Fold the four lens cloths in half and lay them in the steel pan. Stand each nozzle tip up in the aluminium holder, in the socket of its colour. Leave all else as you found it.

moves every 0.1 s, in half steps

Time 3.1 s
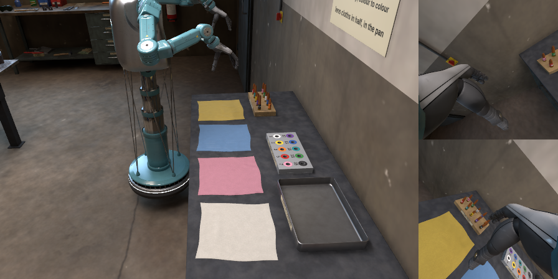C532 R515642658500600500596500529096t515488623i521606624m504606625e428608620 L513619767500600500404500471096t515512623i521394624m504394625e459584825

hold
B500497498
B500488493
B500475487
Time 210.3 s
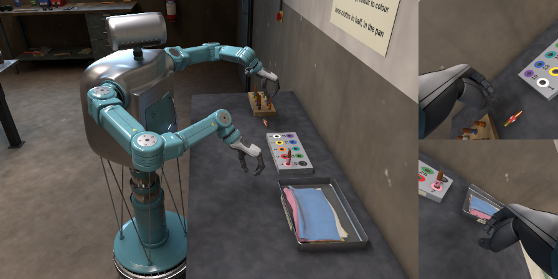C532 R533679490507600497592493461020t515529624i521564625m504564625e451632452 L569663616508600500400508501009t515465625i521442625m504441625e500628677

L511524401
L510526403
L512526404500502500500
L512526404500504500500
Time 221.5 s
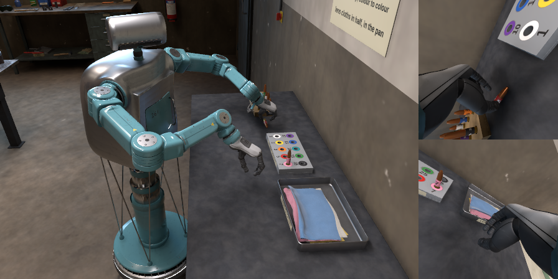C532 R533679490507600497592493461020t515529624i521564625m504564625e451632452 L567698623499592538400500497013t515473624i516434624m506457574e507641667

L499504502503500499500t500497500i500503500
Lt499503501i499497501m500500501
L502502501502500501500t500501500
L501502503502500501500t500501500
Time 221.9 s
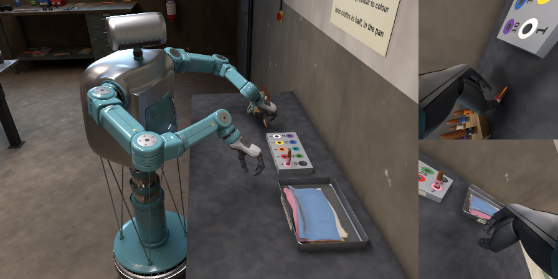C532 R533679490507600497592493461020t515529624i521564625m504564625e451632452 L567699623499592539400500497016t515475624i515431625m506457574e507641666

L501504503503500499500
L499504502503500499500
L499502502502500501500
L499502502502500501500
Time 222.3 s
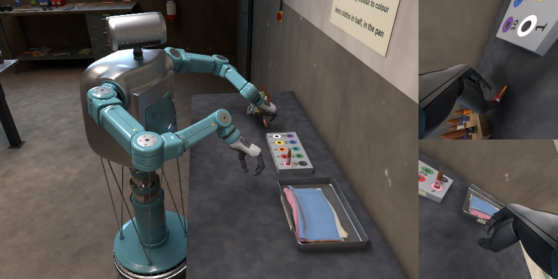C532 R533679490507600497592493461020t515529624i521564625m504564625e451632452 L567700624499591541400500497017t515475624i515431625m506457574e507642666

L501502503
L501504503502500501500
hold
hold
hold
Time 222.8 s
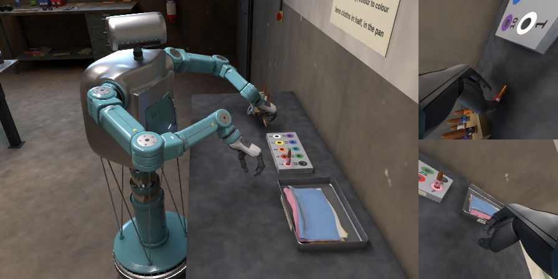C532 R533679490507600497592493461020t515529624i521564625m504564625e451632452 L567700624498591542400500497017t515475624i515431625m506457574e507642666

L499510502
L499520506
L501522507
L499518506
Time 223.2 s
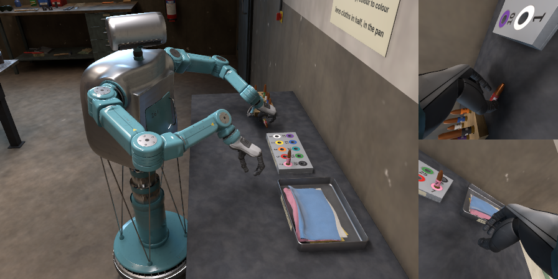C532 R533679490507600497592493461020t515529624i521564625m504564625e451632452 L568703625498591542400499497017t515475624i515431625m506457574e506643666

L499514502
L499512502
hold
hold
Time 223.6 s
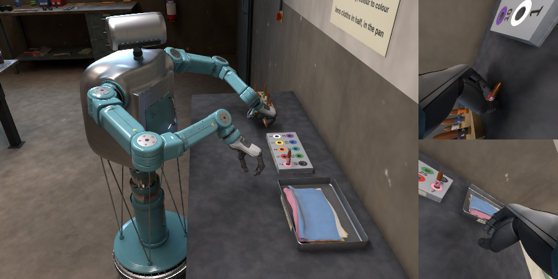C532 R533679490507600497592493461020t515529624i521564625m504564625e451632452 L567705626499591542400500497016t515475624i515431625m506457574e506644666

Lt500498500i500503500
Lt500496500i500505500
hold
Lt500496500i500506500
Lt500496500i501507499
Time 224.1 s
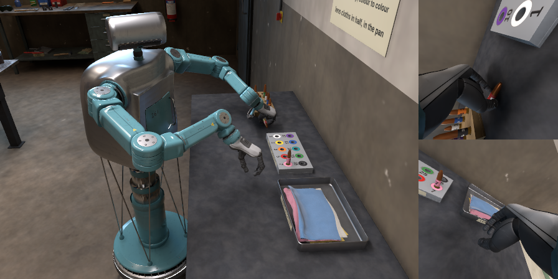C532 R533679490507600497592493461020t515529624i521564625m504564625e451632452 L568705625499591542400500497011t515471624i515433626m506457574e506644666

Li501508499
Lt500497500i501508499
Lt500497500
Lt500497500i501507499
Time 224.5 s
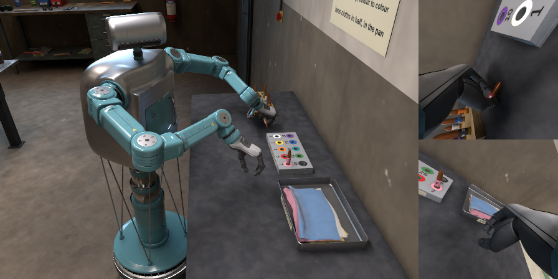C532 R533679490507600497592493461020t515529624i521564625m504564625e451632452 L568705626499591542400500497005t515468624i515438626m506457574e506644666

Lt500497500i501507499
Lt500501500i501507499
Lt500496499i501507498m500500499
Lt501490497i502513496m500500497
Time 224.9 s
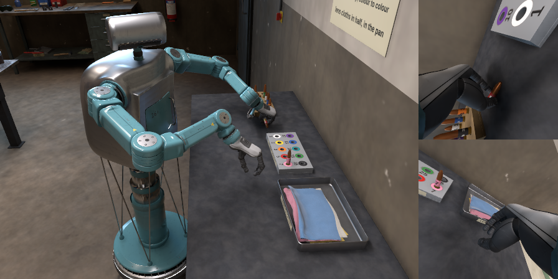C532 R533679490507600497592493461020t515529624i521564625m504564625e451632452 L568705626499591542400500497004t515467624i515440626m506457574e506644666

Lt502484495i503517494
Li503516494m500500497
Lt501485495i503517494m500500497
Lm500500497
Lm500500497
Lm500500497
hold
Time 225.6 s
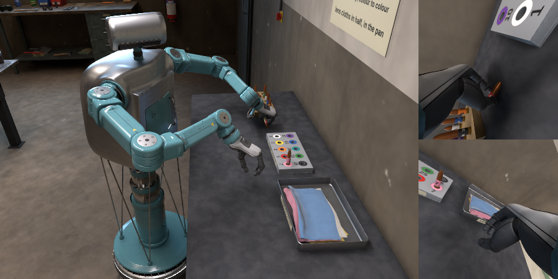C532 R533679490507600497592493461020t515529624i521564625m504564625e451632452 L568705626499591542400500497002t515465624i516440626m506456567e506644666

Lm500500497
hold
Lm500500497
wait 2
L498500499t502485495m500499499
L498496499
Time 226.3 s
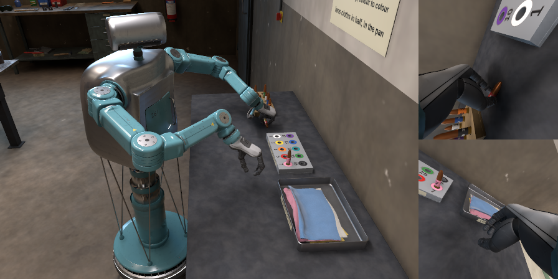C532 R533679490507600497592493461020t515529624i521564625m504564625e451632452 L567705626499591542400500497003t515465624i516440626m506456563e506644666

L498492499
L500488500t501490497i502512496m500499499
L500486500t501494498i501508497
L502488501
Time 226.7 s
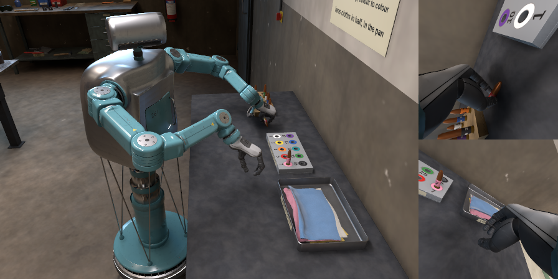C532 R533679490507600497592493461020t515529624i521564625m504564625e451632452 L567703626498591542400500497004t516467624i516441626m506455562e506643666

L500492500t501492498m500500501
Lt500489497i501509497
Lt501488497i502511497
Lt501486496i502513496
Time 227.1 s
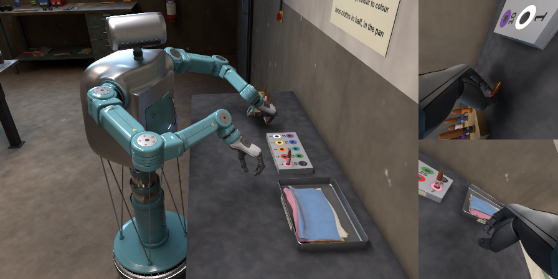C532 R533679490507600497592493461020t515529624i521564625m504564625e451632452 L567702626498591542400500497004t516466624i516441626m507455563e506642666

L500498500t501485495i503515495m500500499
L502486496496500498500t501484495i503516494e503488504
L503474495492500498500
L501468494489500499500
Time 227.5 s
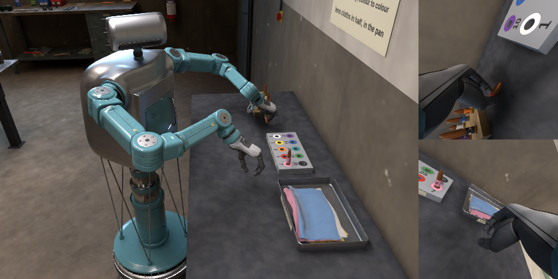C532 R533679490507600497592493461020t515529624i521564625m504564625e451632452 L568699625499592538400500497003t516466624i517441626m507455562e506640667

L500468491488500501500
L501468483484500501500
L503468475477500498500
L504468469472500498500
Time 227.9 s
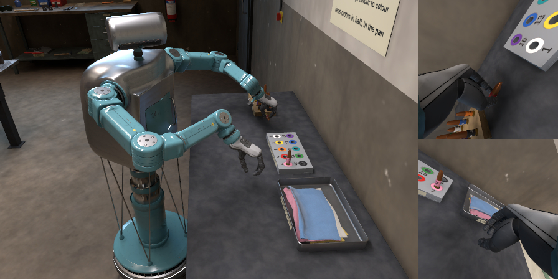C532 R533679490507600497592493461020t515529624i521564625m504564625e451632452 L568692620500597525400500497003t516466624i517441626m507455562e505638670

L505468467471500500500
L506468463470500499500
L504472462470500499500
L503476460470500499500
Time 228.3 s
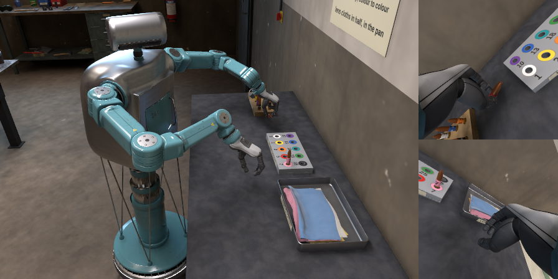C532 R533679490507600497592493461020t515529624i521564625m504564625e451632452 L569686611500600503400500497003t516466624i517441626m507455562e505636671

L505482456470500499500
L507488452470500499500
L508492451470500499500
L509494449470500499500
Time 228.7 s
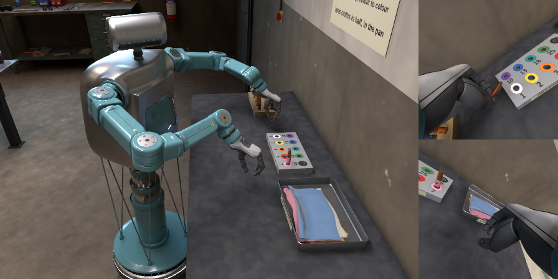C532 R533679490507600497592493461020t515529624i521564625m504564625e451632452 L570683600500598481400499497003t516466624i517441626m507455562e505637671

L507494448470500499500
L507494448470500497500
L507492448470500497500e504508491
L507494448470500499500
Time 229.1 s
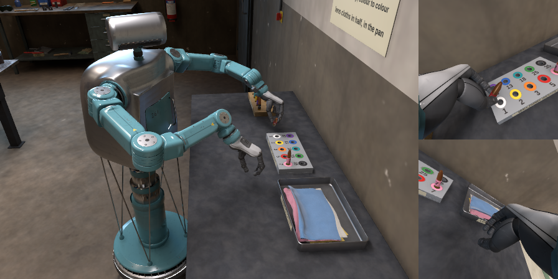C532 R533678490507600497592493461020t515529624i521564625m504564625e451632452 L572682588501592460400500498003t516466624i517441626m507455562e506639668

L507496448470500499500
L507498448470498499500
L508498446470498499500
L508502446470500497500
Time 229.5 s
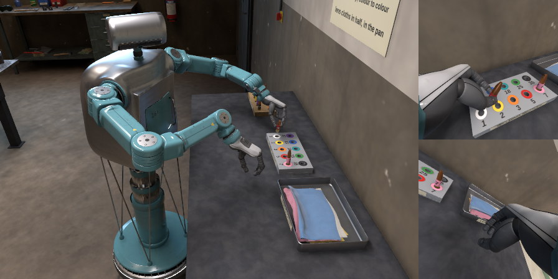C532 R533679490507600497592493461020t515529624i521564625m504564625e451632452 L573681575501580440400499497003t516466624i517441626m507455562e507644665

L507504443470500497500t502484494
L505508443470500499500
L506508441470500499500
L507506442470500497500
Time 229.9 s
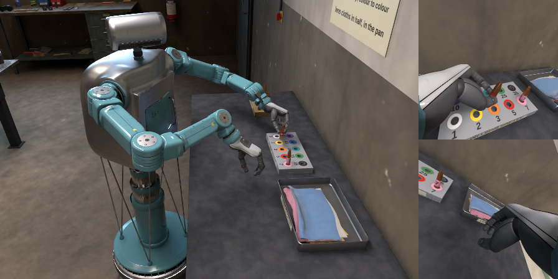C532 R533679490507600497592493461020t515529624i521564625m504564625e451632452 L574682562502565424400499497003t516466624i517441626m507455562e507651659

L507508443470500497500
L506510445472500498500
L504512449474500499500e497536463
L505516456477498498500e495534464
